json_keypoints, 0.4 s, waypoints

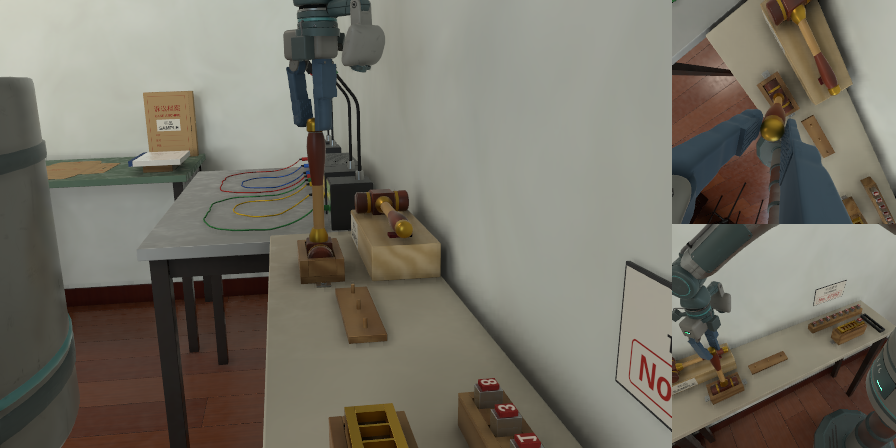R 709 -2 1077, 0 0 -100, -24 -97 0, 28. Base. Camera -140 -510 1155, 84 48 -24, 49 -87 -3
{"arm": {"points": [709.9, -2.2, 1196.7, 715.1, 20.9, 1076.6, 703.7, -25.6, 1076.7]}, "base": [0.0, 0.0, 0.000]}

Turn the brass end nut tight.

{"arm": {"points": [707.3, -0.3, 1196.7, 715.5, 17.4, 1076.7, 697.8, -18.5, 1076.8]}, "base": [0.1, 0.1, 0.000]}
